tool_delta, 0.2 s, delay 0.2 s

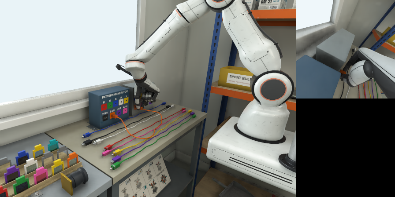R -19 362 1010, -14 99 10, 62 1 78, 1, tips 22 51 176, 23 83 178, 10 64 89, -15 61 79, -31 59 72. Base. Camera 427, 2 30 95, 100 -6 0

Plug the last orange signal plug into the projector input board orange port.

R505501500499502503499t502521493i504477493m500500500r500500500l501500500 B500500500
